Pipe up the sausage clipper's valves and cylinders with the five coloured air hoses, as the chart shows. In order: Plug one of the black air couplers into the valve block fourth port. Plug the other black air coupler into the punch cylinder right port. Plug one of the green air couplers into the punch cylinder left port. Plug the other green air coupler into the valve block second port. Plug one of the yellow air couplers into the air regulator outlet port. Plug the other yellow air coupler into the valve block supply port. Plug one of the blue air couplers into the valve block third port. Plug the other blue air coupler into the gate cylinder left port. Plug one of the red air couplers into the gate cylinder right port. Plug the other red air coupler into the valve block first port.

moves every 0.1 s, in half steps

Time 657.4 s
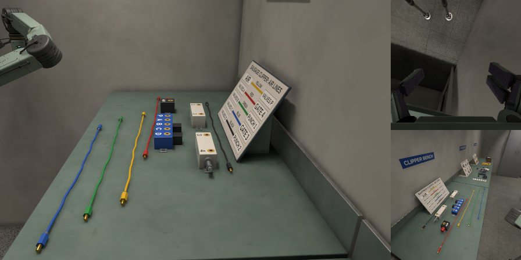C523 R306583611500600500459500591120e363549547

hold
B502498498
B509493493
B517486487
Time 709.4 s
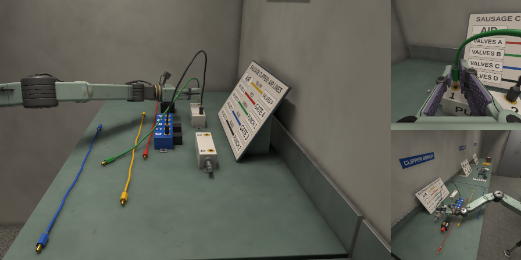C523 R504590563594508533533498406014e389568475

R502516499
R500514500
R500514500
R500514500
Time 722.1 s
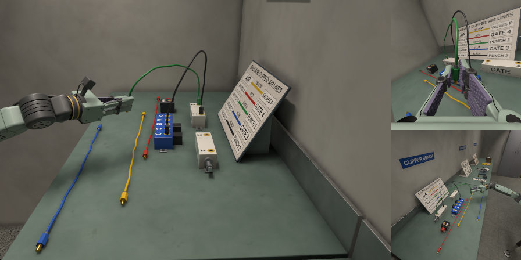C523 R452572472572509569564528429014e325595415

R517500512491532473500
R517502512491528476500
R515502513490524478500
R513504514490522480500
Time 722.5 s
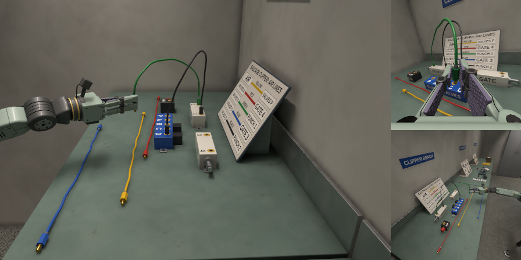C523 R456573475585500553552513416014e320590413

R512504512492518484500
R510504511493516486500
R511502513493514486500
R513504514493514486500e519420513
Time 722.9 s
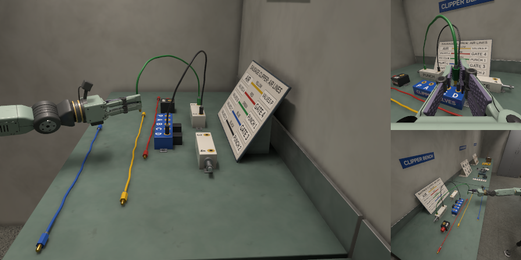C523 R458574478590492543543503410014e320574414

R517508521490516485500e535418521
R520510528487520482500
R524514537485520483500
R531520547484520485500
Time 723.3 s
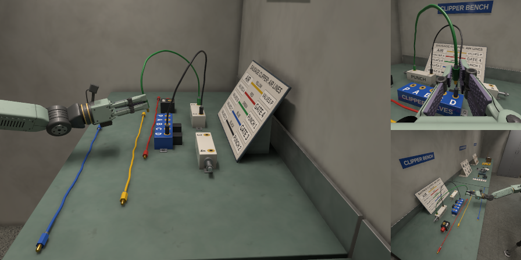C523 R462576485593484532531489405014e330559419

R538530566486518494500e588492535
R543536584491514504500e592500540
R540540587500508518500e585500543
R535536577507504528500e564488540
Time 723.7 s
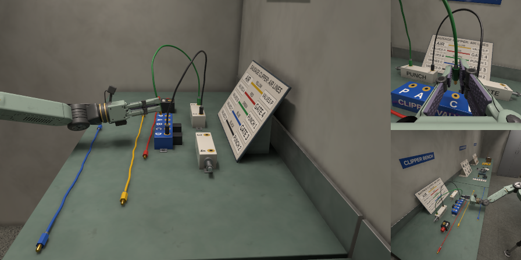C523 R471584501597491524523487404014e348557428

R527532556511500532500e542486531
R521526534512498530500e523490520
R518524518510498520500
R518524509505500511500
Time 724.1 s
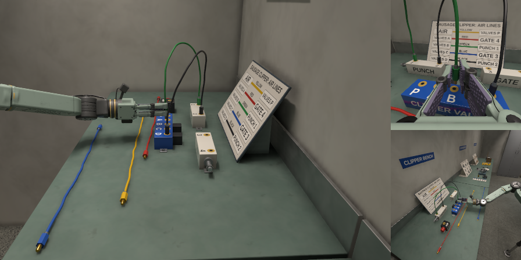C523 R475590508597507525525498403014e355556433

R512516506502500504500
hold
hold
hold
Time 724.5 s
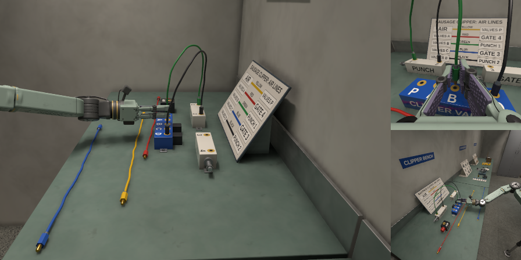C523 R476591509597507525525498403014e357557433

R500500500
hold
hold
hold
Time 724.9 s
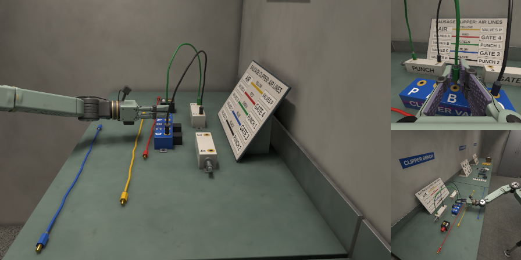C523 R476591509597507525525498403014e357557433

hold
hold
hold
hold
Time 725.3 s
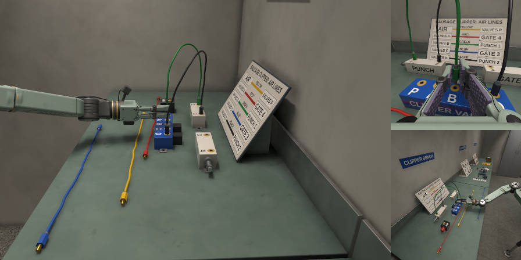C523 R476591509597507525525498403014e357557433

hold
R500508500
R500516500
R501516502
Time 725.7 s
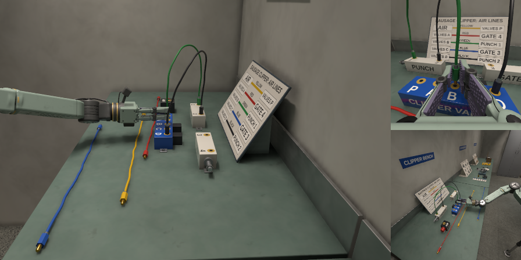C523 R476593509597507525525498403014e357558433

R501514502
R500514500
R500516500
R500518500499500503500
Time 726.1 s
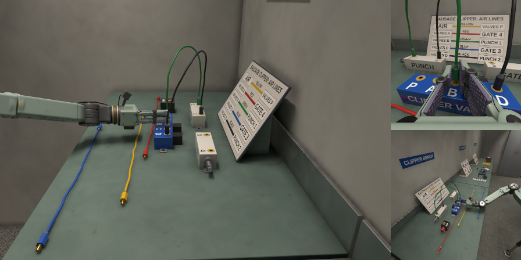C523 R476595509597507525525498403014e358561433

R502524499
R502532499499500507500
R504536500499500507500
R504544500498500510500
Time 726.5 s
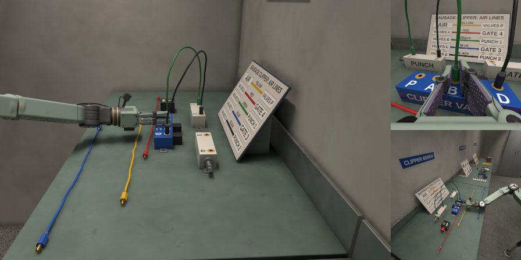C523 R476597509597507525525497403014e358562433

R504552500499500512500
R504552500
R504546500499500512500
hold
hold
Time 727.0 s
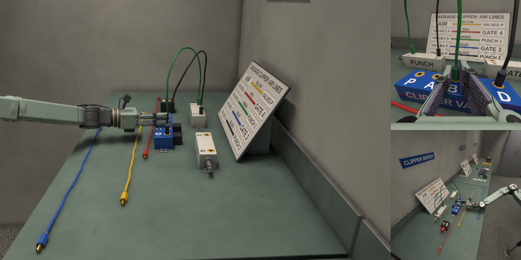C523 R476598509597507524525497403014e359563433

R504534498499500512500
R502522499500500509500
R502510499501500506500
R502498499501498502500
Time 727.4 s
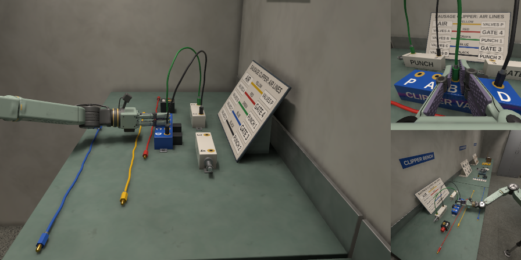C523 R476598509597507524525497403014e359563433

R502496499
hold
hold
hold
hold
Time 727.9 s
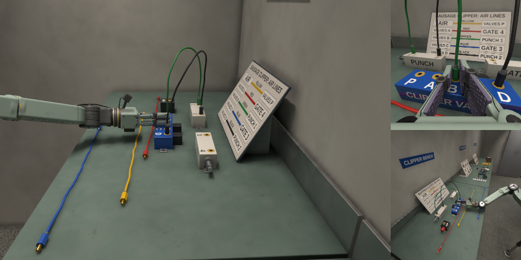C523 R476598509596508525526498403014e358562433

R500500500
hold
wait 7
R500500500500500500514
hold
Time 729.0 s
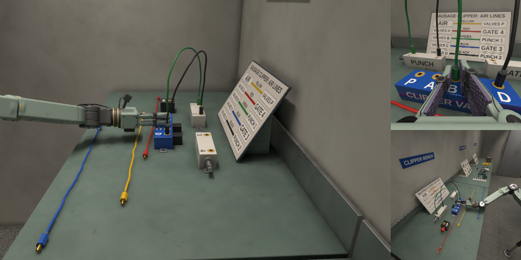C523 R476598509596508525525498403017e358562432

hold
hold
hold
hold
R488498497
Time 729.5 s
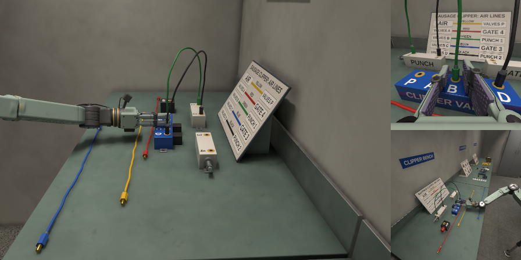C523 R476598509596508525525498403028e358562432

R463492491503502501500
R447488488511508504500
R457490494524520513500
R475494503536530520500
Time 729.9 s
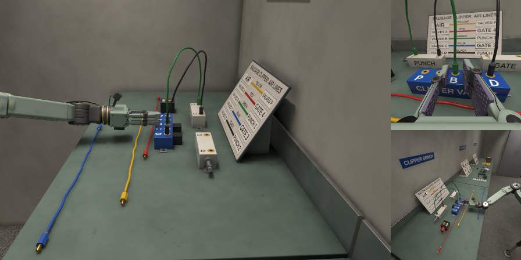C523 R468596507598510519519507402029e353559430

R486496511543534524500e526492521
R491498513544534528512e534518519
R493500517542532531500e535514521
R496504520540532532500e535498527
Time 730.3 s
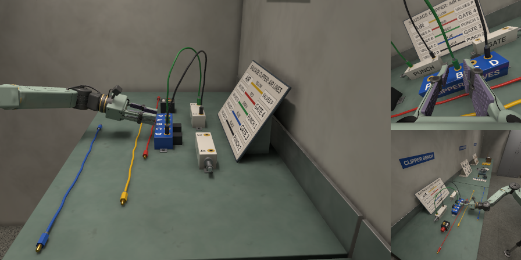C523 R465596509596527501490538408033e359560434

R495506522539530535500
R495508522540530536500
R494510525537528540500
R492512528536528543500
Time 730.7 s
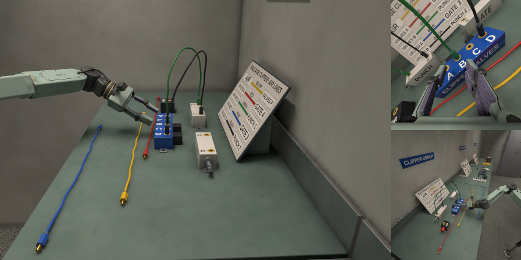C523 R464597514585553492459555427040e367558441

R489512532532526544500
R485510538529524546500
R482506546525524548500
R478502555522526551500
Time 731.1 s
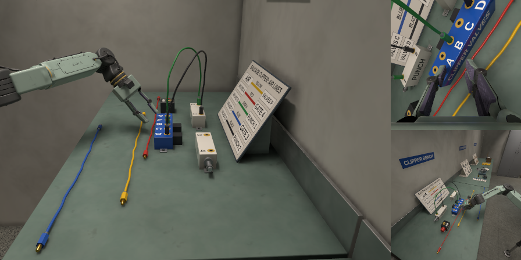C523 R461599522561579493429549449040e375559451

R474498566521526552500e551494582
R471490578520528550500e550492594
R471480592519530549500e546492604
R471476601520530546500e541498609
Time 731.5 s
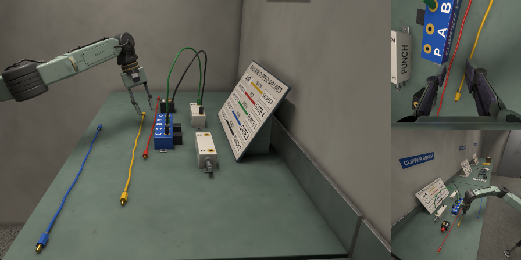C523 R455597538526597497407524472040e385558471

R475478601522530541500e534502603
R480490583520526533500e525512579
R489514550515516522500e515520541
R495528527508510512500e508520516
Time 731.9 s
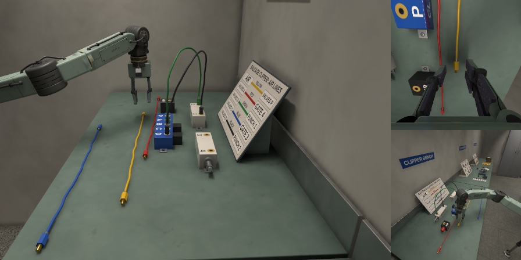C523 R450595556501600507400502491040e391560488

R500520509
hold
hold
hold
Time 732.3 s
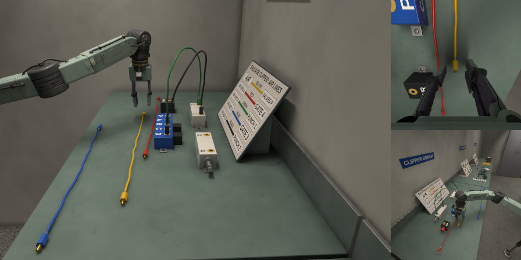C523 R450598557500600508400500493040e391561488

hold
hold
R499500498
hold
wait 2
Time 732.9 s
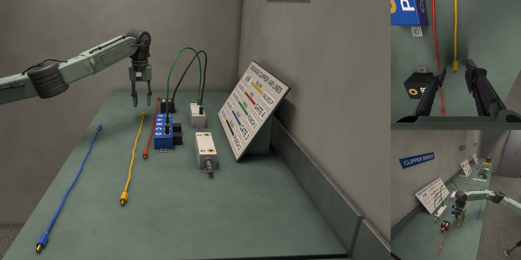C523 R450598556500600508400500492040e391561488

R501520502501500502490
R503540501
R503550501500500500500
R500546500
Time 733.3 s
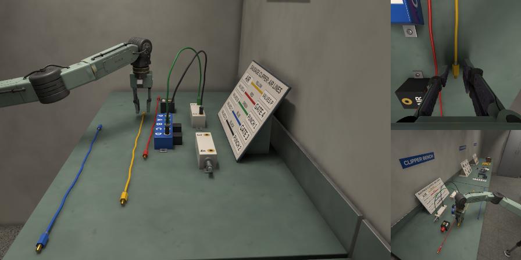C523 R451606557499600509400500492030e392565487

R500534500
R502524499
R500512500
hold
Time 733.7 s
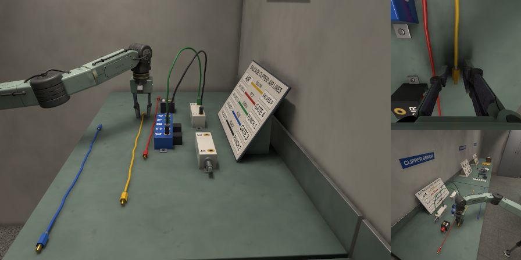C523 R451610557499600509400500492030e392568486

hold
R500500500500500500470
hold
hold
hold
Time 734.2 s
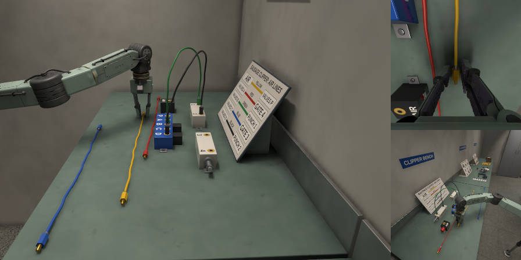C523 R451610557499600509400500492019e392568486

hold
hold
hold
hold
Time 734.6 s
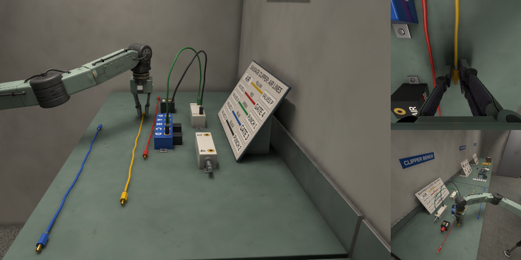C523 R451610557499600509400500492015e392568486

hold
hold
R500498500
R500488500e498488501
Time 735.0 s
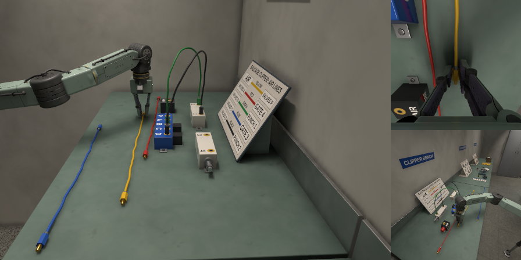C523 R451610557499600509400500492015e392568486

R500476500e497480504
R500460500
R500452500
R500456500
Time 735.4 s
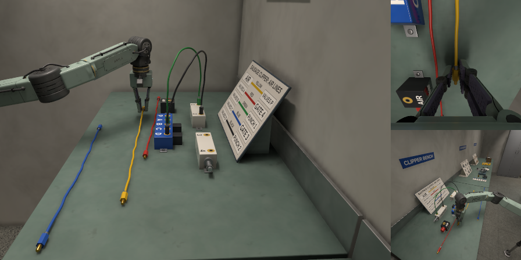C523 R451603557499600509400500493015e392564487

R500462500
R500478500
hold
hold
